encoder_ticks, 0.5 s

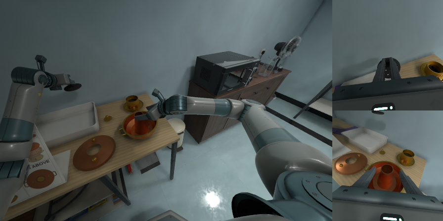R joints 66 44 -71 129 -142 61 49, 632 -63 181, 64 51 -57, 62 -79 0, 88. L joints 60 25 -24 85 -153 74 17, 905 302 299, 86 -6 -50, -7 -100 0, 15. Torso joints 662. Base. Camera 136 -28 616, 71 -25 -66, -33 -94 0
2796,2550,1235,3512,432,2743,2601,88,2732,2338,1773,3011,309,2888,2241,15,662,0,0,2048

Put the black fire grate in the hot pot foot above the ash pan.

2795,2551,1235,3512,432,2742,2601,88,2714,2238,1714,2973,303,2819,2215,0,663,0,0,2048
